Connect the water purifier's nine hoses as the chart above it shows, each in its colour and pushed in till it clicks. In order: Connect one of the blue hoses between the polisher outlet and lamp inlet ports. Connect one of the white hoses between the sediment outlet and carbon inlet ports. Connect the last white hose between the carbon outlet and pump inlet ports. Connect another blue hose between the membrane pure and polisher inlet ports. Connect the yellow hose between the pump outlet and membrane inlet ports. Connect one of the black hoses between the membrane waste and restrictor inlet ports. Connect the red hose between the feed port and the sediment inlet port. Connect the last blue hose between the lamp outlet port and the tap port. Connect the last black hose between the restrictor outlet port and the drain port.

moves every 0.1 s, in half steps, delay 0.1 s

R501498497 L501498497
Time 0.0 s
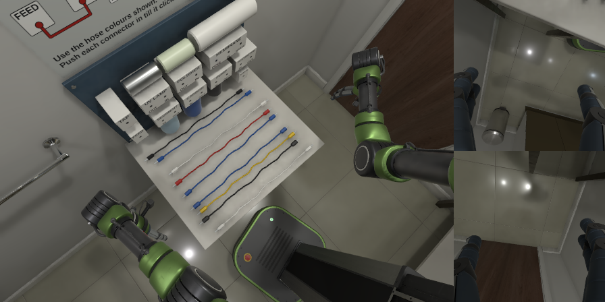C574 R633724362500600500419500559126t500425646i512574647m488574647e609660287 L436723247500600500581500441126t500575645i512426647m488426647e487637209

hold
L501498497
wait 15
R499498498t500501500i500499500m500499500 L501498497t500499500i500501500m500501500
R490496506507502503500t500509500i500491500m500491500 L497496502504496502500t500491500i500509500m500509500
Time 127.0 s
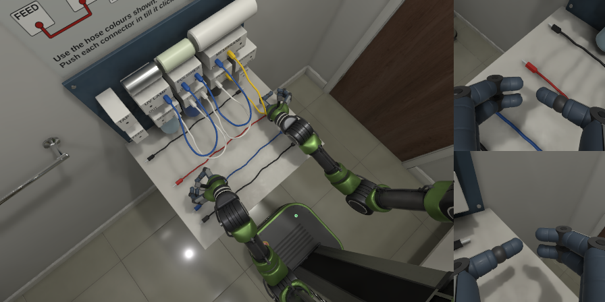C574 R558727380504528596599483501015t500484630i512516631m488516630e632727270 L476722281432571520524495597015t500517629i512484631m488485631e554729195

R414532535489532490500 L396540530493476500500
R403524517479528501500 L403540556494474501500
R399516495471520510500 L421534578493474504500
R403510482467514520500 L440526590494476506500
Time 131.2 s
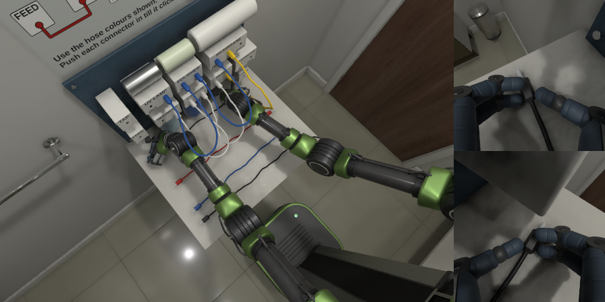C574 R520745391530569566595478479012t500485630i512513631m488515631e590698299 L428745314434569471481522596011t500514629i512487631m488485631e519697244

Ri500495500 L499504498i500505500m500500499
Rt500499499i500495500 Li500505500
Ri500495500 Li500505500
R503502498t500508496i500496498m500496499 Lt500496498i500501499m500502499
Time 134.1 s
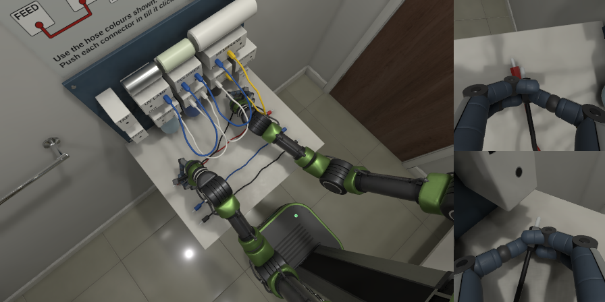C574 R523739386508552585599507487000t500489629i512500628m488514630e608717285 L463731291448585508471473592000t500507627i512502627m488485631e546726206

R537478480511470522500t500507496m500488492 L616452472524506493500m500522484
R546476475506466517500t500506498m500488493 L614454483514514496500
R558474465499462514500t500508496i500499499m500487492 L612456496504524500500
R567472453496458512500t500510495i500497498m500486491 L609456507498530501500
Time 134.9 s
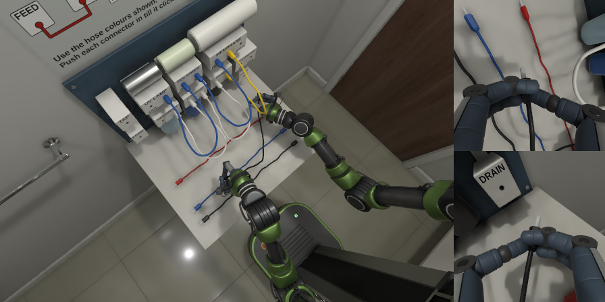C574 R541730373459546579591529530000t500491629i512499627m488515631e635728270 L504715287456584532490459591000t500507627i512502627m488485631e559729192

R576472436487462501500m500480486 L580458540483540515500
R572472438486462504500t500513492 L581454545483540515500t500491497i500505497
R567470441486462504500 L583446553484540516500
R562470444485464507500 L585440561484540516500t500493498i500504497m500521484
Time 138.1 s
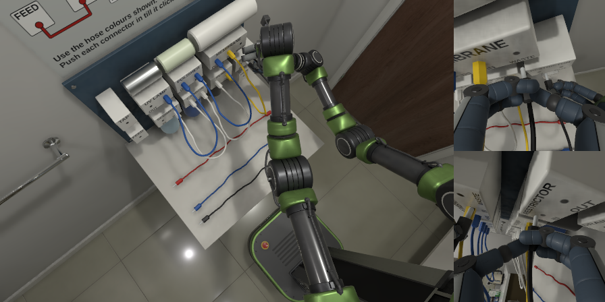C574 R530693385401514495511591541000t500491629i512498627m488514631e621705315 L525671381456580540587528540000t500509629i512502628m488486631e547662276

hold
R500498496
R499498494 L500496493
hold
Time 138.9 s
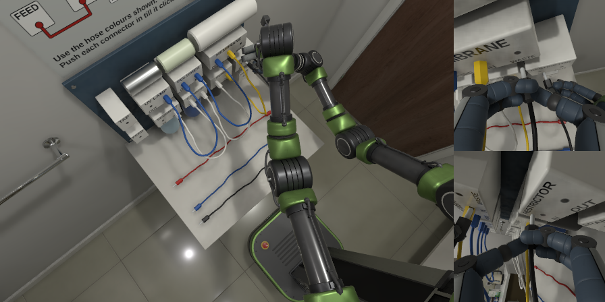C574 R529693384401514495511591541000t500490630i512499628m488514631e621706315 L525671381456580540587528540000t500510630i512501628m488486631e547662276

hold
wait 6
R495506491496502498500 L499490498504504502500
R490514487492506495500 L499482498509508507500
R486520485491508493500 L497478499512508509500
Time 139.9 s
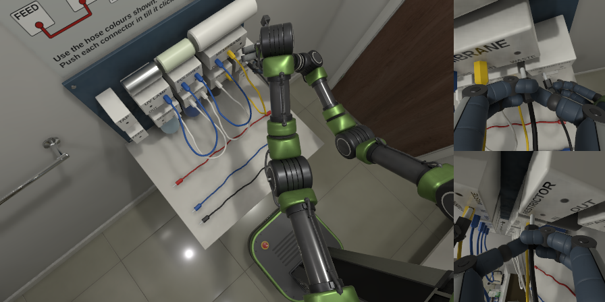C574 R529693385401514495511591541000t500490630i512499628m488514631e621706315 L525671381456580540587528540000t500510630i512501628m488486631e547662276

R487516487493510492500 L494480501510508508500
R489512493 L493486504508506505500
R491504501 L492490507
R491500505 L492496507
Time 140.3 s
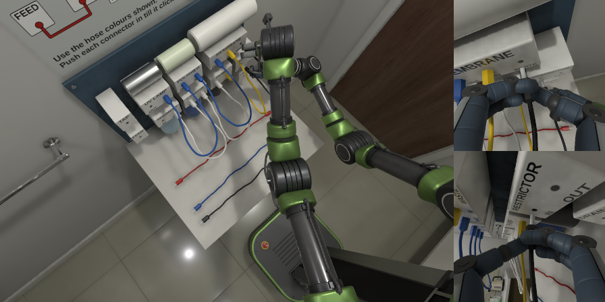C574 R527697383402518499517592535000t500490630i512499628m488514631e621709311 L524667382454575547588530537000t500510630i512501628m488486631e547664275

R491498505 L494498506
R493496504 L493500504
R494496501 L494498501
R495496503 L494498501
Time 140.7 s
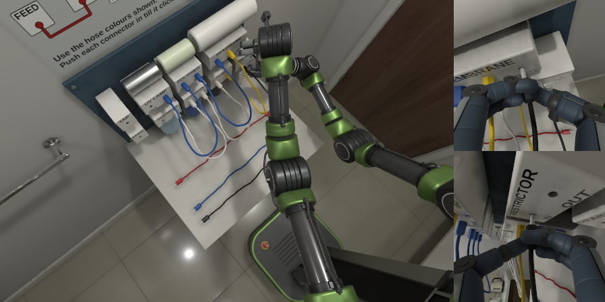C574 R526697384402518500517592535000t500490630i512499628m488514631e620707312 L523667384454575548588530537000t500510630i512501628m488486631e546663276

R494498501 L494498501
hold
R497498499t500507496i500499499m500486491 Lt500493497i500502499m500515490
Rt500509495i500497498m500485490 Lt500491495i500503498m500517489
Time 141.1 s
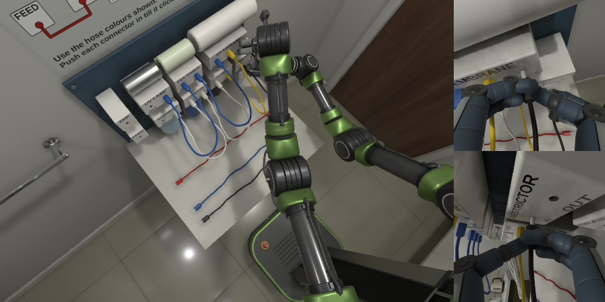C574 R525697385402518499517592535000t500490630i512499628m488514631e620707313 L522667384454575548588530537000t500510630i512501628m488486631e545661276

Rt500511493i500496497m500483489 Lt500489494i500504497m500518488
Rt500512492i500495496m500482488 Lt500488492i500505496m500519486
R497496499500500500500t500513491i500494495m500481486 Lt500486491i500506495m500520485
Rt500515491i500493495m500479486 Lt500485490i500507494m500522484
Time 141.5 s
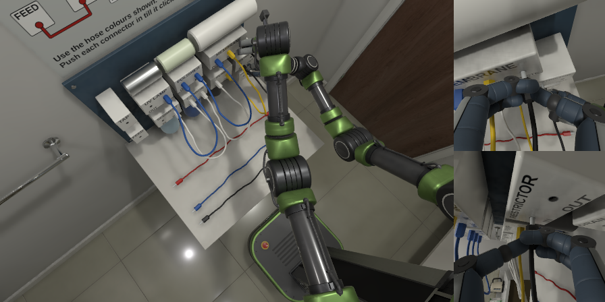C574 R525697385402519500517592535000t500491629i512498627m488514631e620706313 L522667384454575548588530537000t500510630i512502627m488486631e545661276

Rt500514491 Li500507495
Rt500513492 Lt500486492
Rm500479485
L500498500
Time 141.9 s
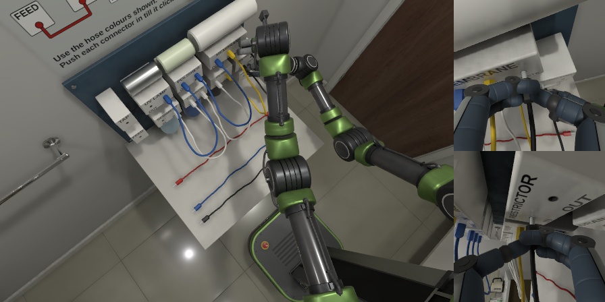C574 R525697385402519499517592535000t500492628i512497627m488515631e620706313 L522667384454575548588530537000t500509628i512503627m488486631e545661276

R495496503 L497498502
R491496505 L493500504501500502500
R491496508 L491500508
R487496510 L489502509
R487498510 L487502513503500501500
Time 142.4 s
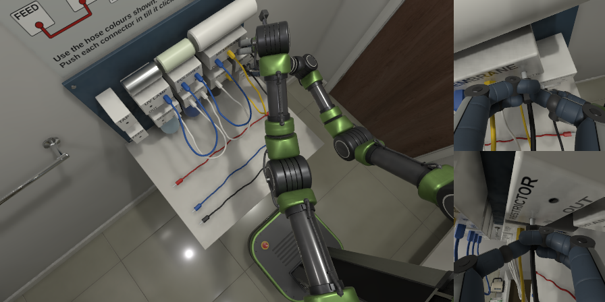C574 R524697385402519499517592535000t500492628i512497627m488514631e619705314 L522667385454575548588530537000t500509628i512503627m488486631e545660276

R487496510 L489500509504502502500
R487496513 L487498510505502504500
R484498516 L485500514505502504500
R484498516t500512493 L483502515
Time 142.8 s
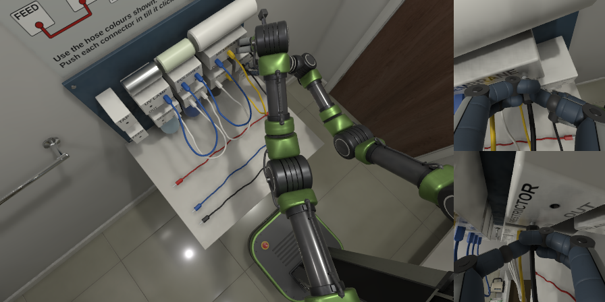C574 R523697386402519499517592534000t500492628i512497626m488515630e618704315 L521667386453574549587531537000t500509628i512503627m488486631e545660276

R484498519t500516488m500482492 L481502516504500502500t500487493m500522483
L483502515t500484487m500519490
hold
hold
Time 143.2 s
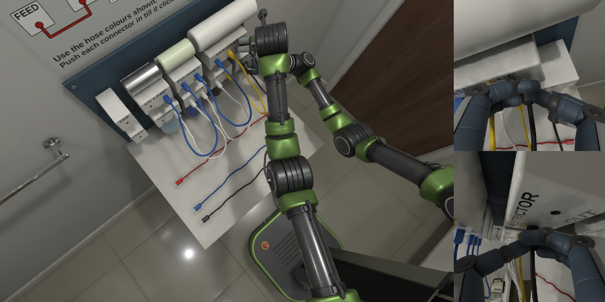C574 R522697387402519499517592534000t500493628i512497626m488515631e617702317 L520667387452572550587531538000t500509628i512503627m488486631e545659276

hold
R495498503500500500500t500514489i500495496m500484492 L494498501t500486490i500505496m500517491
R499498498t500507496i500498499m500492497 L500498496500500500500t500493496i500502499m500508497
R500498496t500499500i500501500m500499500 L501498495t500501500i500499500m500501500
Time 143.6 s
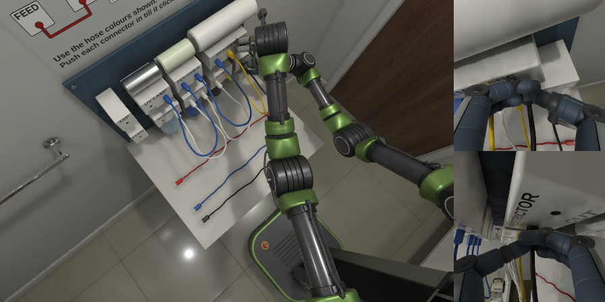C574 R522697387402519499517592534000t500493627i512497626m488515631e617703317 L520667387452572550587531538000t500508627i512504626m488485631e545659276

R501498495500500500500t500498500i500502500m500501500 Lt500502500i500498500m500499500
Rt500497500i500503500m500503500 L500498496t500503500i500497500m500497500
Rt500496500i500504500m500504500 Lt500504500i500496500m500496500
Rt500494501i500513502m500506500 Lt500505501i500486502m500495499
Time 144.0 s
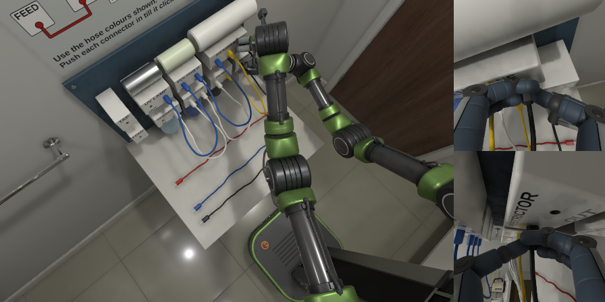C574 R522697387402519499518593534000t500490628i512499626m488516630e618704316 L520667387452572550587531538000t500510627i512502626m488484632e545661276

Ri500514503m500505500 Li500482503
Rt500496501i500515504m500501500 Lt500503501i500480504m500500499
Rt500498501i500512504m500497500 Lt500502502i500482505m500504500
Ri500510503m500494500 Lt500502501i500486504m500505500
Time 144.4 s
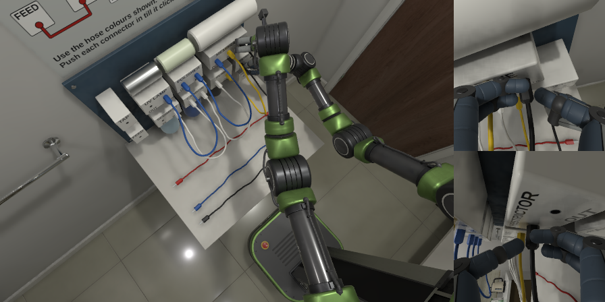C574 R522697387402519499517593534013t500485628i512509628m488521631e618704315 L520667387452572550587532538012t500515628i512491627m488479631e545661276

Ri500507503 Li500489504
R495500496i500503502m500497500 Li500492503
Ri500497500 Li500494503m500502499
Li500496503m500503499
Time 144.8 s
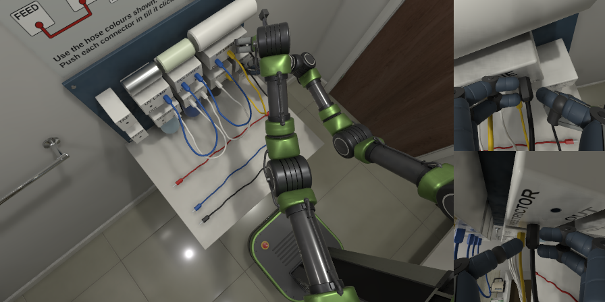C574 R522697387402519499517592534017t500484629i512520632m488516631e618704315 L521667387452572550587532538018t500517629i512480630m488483631e546661276

Ri500496499 Li500497503
Li500498503
L495498499i500499503m500503499
R505496497 L499496494i500499502
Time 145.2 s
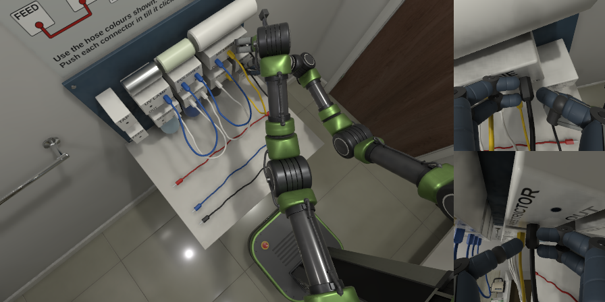C574 R522697386402519499517593534015t500484629i512517631m488516630e618704315 L521667387451572550587532539018t500517629i512480631m488484631e546661276

R515494493i500498499 L504490488i500500502
R534492491 L516480476499500498500
R555488486i500499500 L531466463i500502500
R579484476502504499500 L546460440503496498500i500504498m500499500
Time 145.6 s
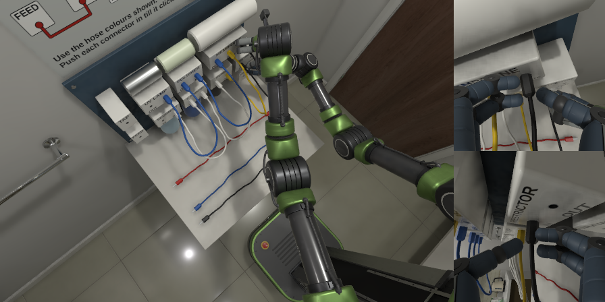C574 R526696386402519499518592534014t500484629i512515630m488516630e619705314 L522665385452572550587531538016t500517629i512481633m488486630e546663276

R597480467505510497500 L555462418507490496500
R608480458508514493500 L561472400510482494500
R612482454508518490500 L564480389513478495500i500501499
R612484449509522488500 L563490383513474495500
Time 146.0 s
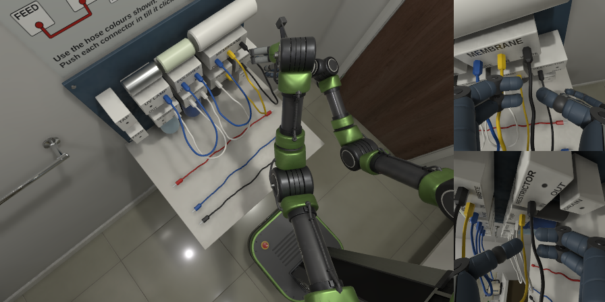C574 R543693381403522506523591535014t500484629i512515631m488516630e628714305 L532659370450571550585527546015t500517629i512484631m488485630e551673273

R607488445510524485500 L560500378515472493500
R596496438511526484500 L547514376515470493500
R581506433512528481500 L531532376514468496500
R561520426511528479500 L508550381512466497500
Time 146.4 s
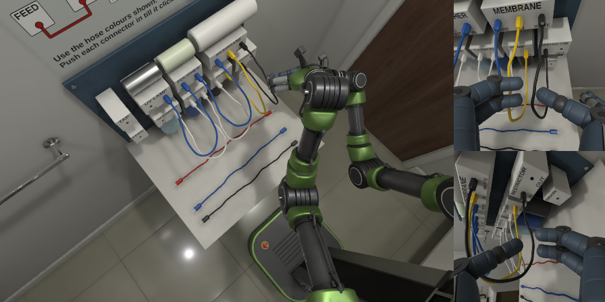C574 R562692371407530523537586536014t500484629i512515631m488516630e638723290 L542660349445568548577519561015t500517629i512484631m488485630e559688265

R540530427512530477500 L491568389510466497500
R519540428511530475500 L472580400508466498500
R504546430508530474500 L460588410505468497500
R493548434508528474500 L451592418503468498500
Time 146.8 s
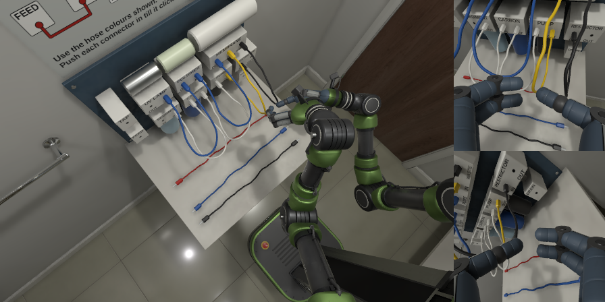C574 R570699359419541542556576533014t500484629i512515631m488516630e643728270 L540672330437566541563513577015t500517629i512484631m488485630e563705251

R486550438506528475500 L445592421502470499500
R480550444506528475500 L441590426503470501500
R479550450506528475500 L437588426503472501500
R477548458508526474500 L432586426503472501500
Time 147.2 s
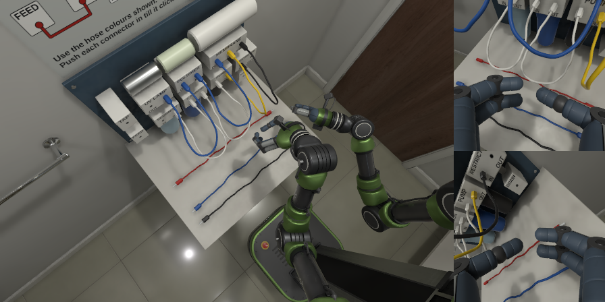C574 R567708349435551557572565524014t500484629i512515631m488516630e648729253 L530689316431566530548511587015t500517629i512484631m488485630e561717233

R475548466508526474500 L431584427500474500500
R473544474506526475500 L426582428500474500500
R473544482507526477500 L423580430500476500500
R469542488509526476500 L420578429500476500500
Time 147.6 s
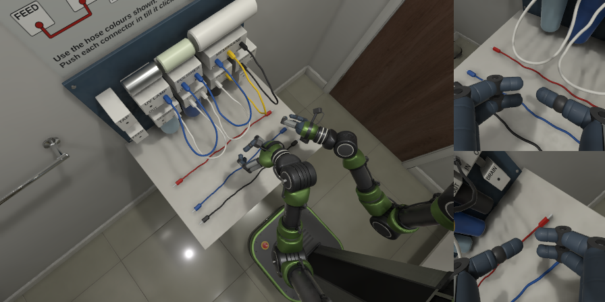C574 R563717344454557568585552513014t500484629i512515631m488516630e654728247 L517704303427566518533510594015t500517629i512484631m488485630e558725216

R468540494509526476500 L418574430500476500500
R465540500508526474500 L415572432500476500500
R464540506506528475500 L412570436500476500500
R462540511503530475500 L407570446500474500500
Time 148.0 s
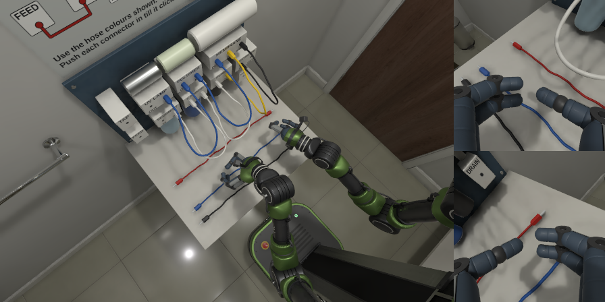C574 R558725343475559577593538501014t500484629i512515631m488516630e654729252 L502718290426567507519510598015t500517629i512484631m488485630e558728202

R461538516502532473500 L400568462500472500500
R458536523499534475500 L395564484502468499500
R456534529496534477500 L392560511504466500500
R460528531491532482500 L398548536506468499500
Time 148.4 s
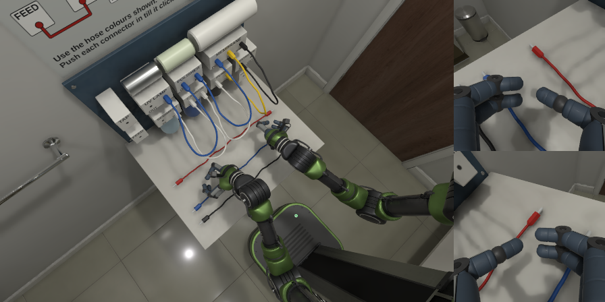C574 R551733347500561579596522482014t500484629i512515631m488516630e642729260 L483730284426567494501509600015t500517629i512484631m488485630e556728198

R469520530490528487500 L414534552506472499500
R478512525490522492500 L435518555506478499500
R485506518492516495500 L454508548504484500500
R493502511496510498500 L474500534503490501500
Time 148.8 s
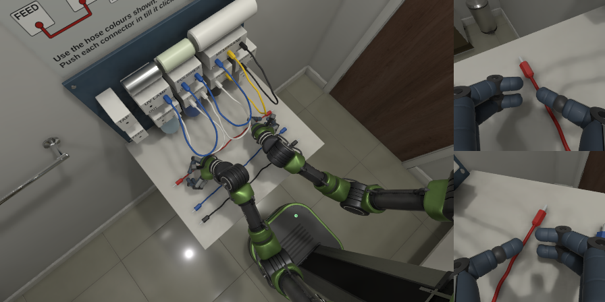C574 R545737352519564574593513465014t500484629i512515631m488516630e627727267 L468737293429569484484506598015t500517629i512484631m488485630e549726210

L490498518503494501500
R500498500
hold
hold
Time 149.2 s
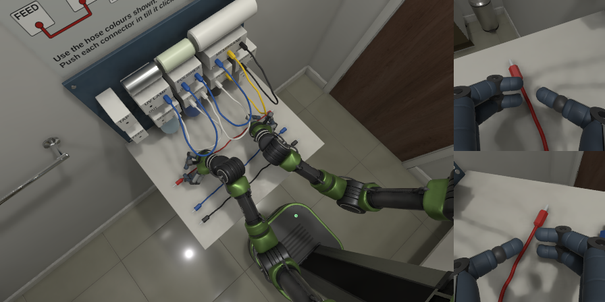C574 R544737353521565573592512462014t500484629i512515631m488516630e623726269 L465737296429568482480505598015t500517629i512484631m488485630e547724215

L500498500
hold
hold
R504500502 L501498502
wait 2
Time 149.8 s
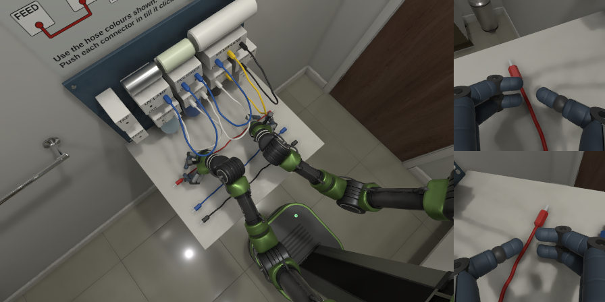C574 R544737353521565573592512462014t500484629i512515631m488516630e623726269 L465737296429568482480505598015t500517629i512484631m488485630e546724215

hold
R504500502498500497500 L497500495496500498500
R506500506494502494500 L489504490491500496500
R510502513491502489500 L480510482484498493500
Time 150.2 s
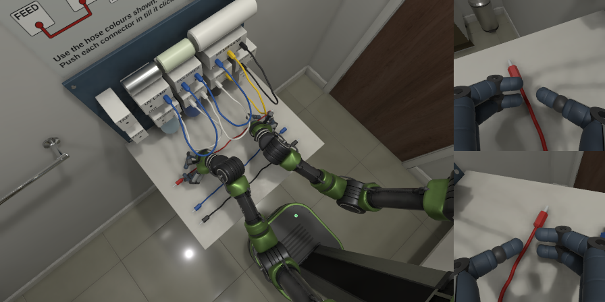C574 R545737354522565572592511462014t500484629i512515631m488516630e623726269 L465737296430569481480506598015t500517629i512484631m488485630e546724216

R512504516489502486500 L473516474480498491500
R516506523486502480500 L470524474480498491500
R518508526484504477500 L473530474483500491500
R519514528481504476500 L481528481490500495500
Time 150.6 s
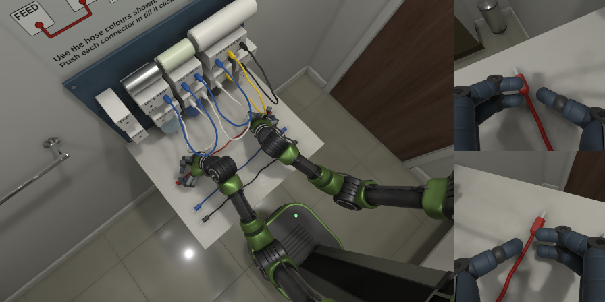C574 R547738357530568567592499460014t500484629i512515631m488516630e620724272 L460741292433569473480518596015t500517629i512484631m488485630e543722218

R519516528482504478500 L490522487
R520520525486504480500 L497514495
R517522520488504484500 L501510497
R513520513491502489500 L502506499
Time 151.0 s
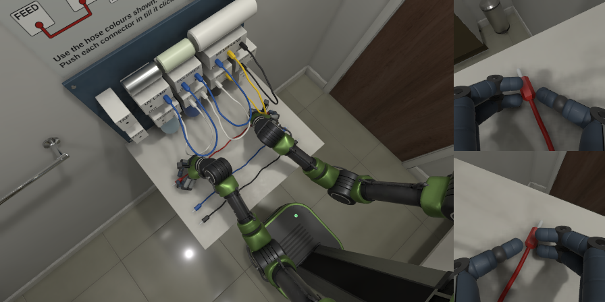C574 R550742362540569560590484459014t500484629i512515631m488516630e615722277 L458745290434570471481522596015t500517629i512484631m488485630e542722217

R509516507
R505514501
R503512501 Lm500500501
hold
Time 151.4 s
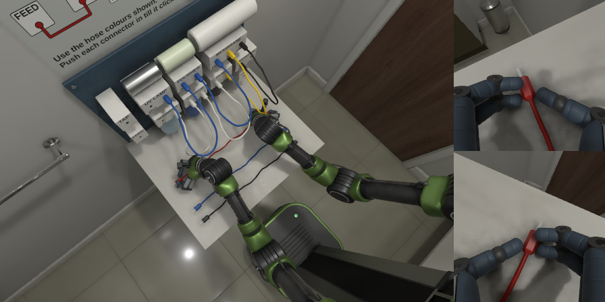C574 R552745364544570557589478459014t500484629i512515631m488516630e614721279 L458745290434570471481522596015t500517629i512484631m488485630e542722217

hold
Lm500499501
Rt500505500i500495500m500495500 Lt500495500i500505500m500504501
hold
Rt500502501i500495500 Li500505500
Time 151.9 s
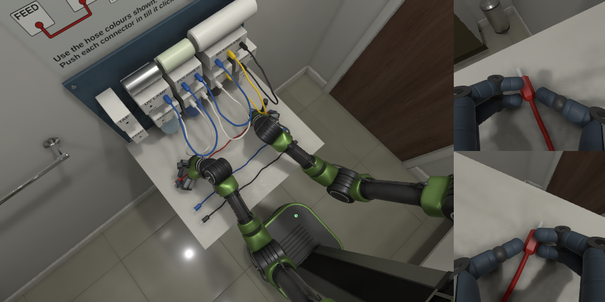C574 R552746364544570557589478459012t500486629i512513631m488515630e614721279 L458745290434570471481522596012t500515629i512486631m488485630e542722217

Rt500498500i500495500m500501500 Lt500501500i500505500m500501500
Ri500495500 Lt500501500i500505500
Ri500495500 Li500505500
Rt500501500i500498500m500499500 Li500501500
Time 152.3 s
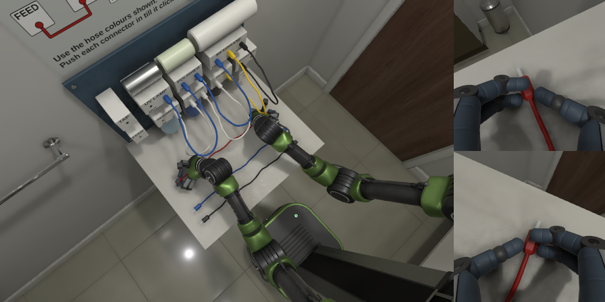C574 R552745364544570557589478459010t500485630i512508630m488516631e614721279 L458745290434570471481522596009t500514629i512492631m488486631e542722218

Rt500508496i500497498m500494498 Lt500496498i500501499m500503499
Rt500515490i500492494m500489494 Li500501499
Rt500519486i500488492m500485492
Rt500514490m500485492 Lm500504499
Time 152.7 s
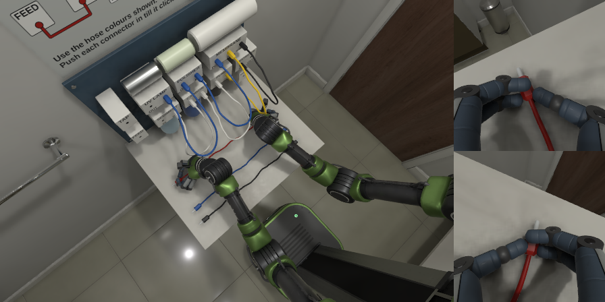C574 R552746364544570557589478459003t500489627i512504628m488515630e614721279 L458745290434570471481522596006t500512629i512493630m488486630e542722217

R501502497t500511494i500493497m500483491 Lt500497499
Ri500495498m500482491 Li500501499m500505498
Rm500482490 Lt500496498i500502499m500506498
Rt500511494i500495497m500481490 Lt500496498
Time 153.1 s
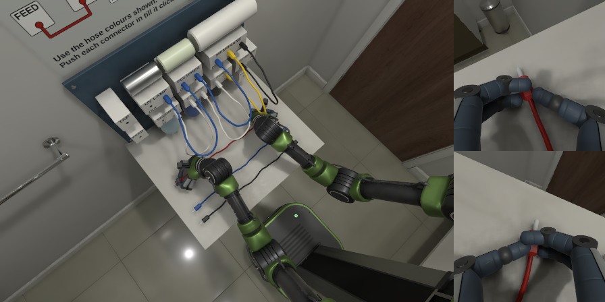C574 R552745364544570557589478459000t500493625i512499626m488515631e614721279 L458745290434570471481522596005t500512628i512494629m488486630e542722218

Li500502499m500507497
L502500499t500495498i500502499
Lt500495497i500502499m500508496
Rt500511494i500494497m500480488 Lt500494497i500502499m500509496
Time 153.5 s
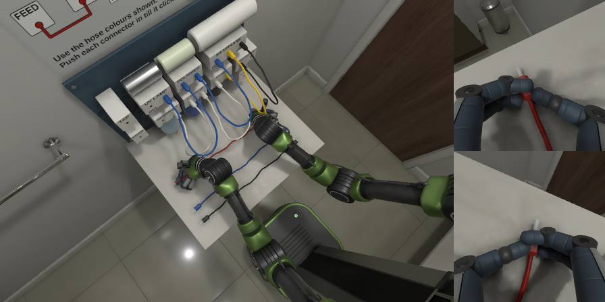C574 R552745364544570557589478459000t500493626i512499626m488515631e614721279 L458745290434570471481522596003t500511628i512496628m488486631e542722218

Li500502499
L502498499t500494497i500502499m500510495
Li500502499m500511495
hold
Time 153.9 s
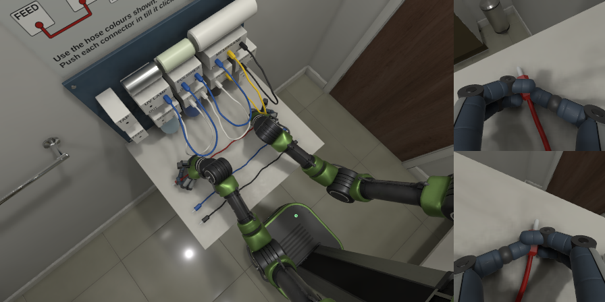C574 R552745364544570557589478459000t500493626i512498626m488515631e614721279 L458745290434570471481522596001t500509627i512498627m488485631e542722218

Lt500493497i500502499m500512494
Lt500495498m500509496
Rt500511495m500479487 Lt500499499i500501500m500503499
Lt500501500i500499500m500499500
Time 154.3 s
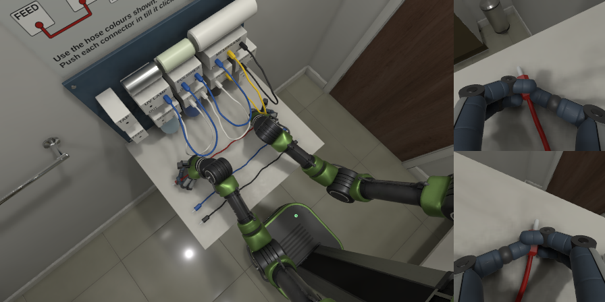C574 R552745364544570557589478459000t500493626i512498626m488515631e614721279 L458745290434570471481522596000t500509628i512499627m488485632e542722217

Lt500503500i500497501m500498500
Lt500504500i500495500m500496500
Lt500504500i500495500m500496500
Ri500494495m500478485 Lm500496500
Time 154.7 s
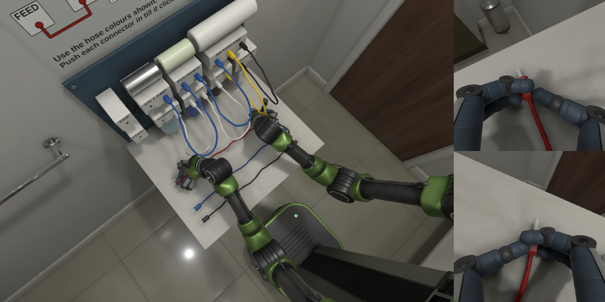C574 R552745364544570557589478459000t500493627i512498627m488515631e614721279 L458745290434570471481522596005t500512628i512497628m488484631e542722217

Lt500501500i500497501
Lt500501501i500492502m500502500
L499500498t500501501m500504499
L498500497t500502501i500493502
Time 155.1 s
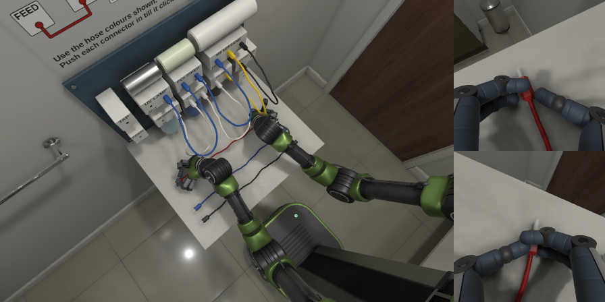C574 R552745364544570557589478459000t500493627i512498626m488515631e614721279 L458745290434570471481522596012t500515628i512490628m488481631e542722217

L497500495
L497500495i500498501
L498502497m500501500
hold
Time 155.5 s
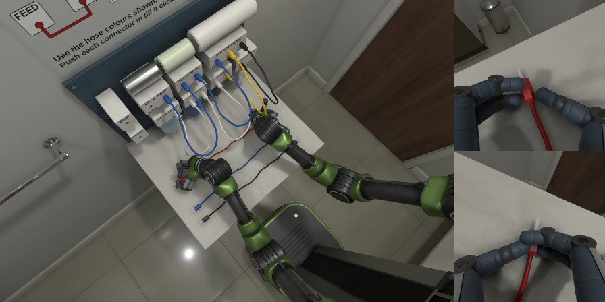C574 R552745364544570557589478459000t500493627i512498626m488515631e614721279 L457745289434570471481522596014t500516629i512485630m488484630e542722217

Rt500510495i500494496m500478484
L502502499t500496501i500504501m500505501
hold
Lt500495500i500505500
Lt500501500i500505500m500500499
